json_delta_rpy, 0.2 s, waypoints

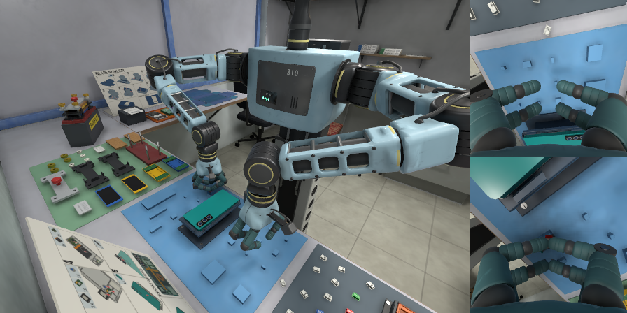R 339 -114 7, -1 -1 -100, 83 -55 -1, 0, tips 18 -7 108, 19 7 108, -19 7 108, -19 -7 108. L 435 167 66, -1 0 -100, 99 -17 -1, 19, tips 19 18 110, 19 -18 109, -19 -18 109, -19 18 109. Base. Camera 725 354 506, -64 -57 -52, -67 74 0

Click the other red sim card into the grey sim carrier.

{"right": {"position": {"x": 0.7, "y": -0.6, "z": 2.6}, "rotation": {"roll": -0.1, "pitch": 0.1, "yaw": -0.1}, "thumb": {"thumb_x": 0.5, "thumb_y": 0.4, "thumb_z": 0.2}, "index": {"index_x": 0.0, "index_y": -0.2, "index_z": 0.1}, "middle": {"middle_x": 0.0, "middle_y": -1.0, "middle_z": -0.8}, "ring": {"ring_x": 0.0, "ring_y": 1.0, "ring_z": -0.8}}, "left": {"position": {"x": 0.2, "y": -0.2, "z": 0.0}, "thumb": {"thumb_x": 0.0, "thumb_y": 0.1, "thumb_z": 0.0}, "index": {"index_x": 0.0, "index_y": -0.1, "index_z": -0.1}, "middle": {"middle_x": 0.0, "middle_y": -0.1, "middle_z": -0.1}, "ring": {"ring_x": 0.0, "ring_y": -0.1, "ring_z": -0.2}}, "base": {"forward": 0.1, "left": -0.2, "turn_left": 0.0}}
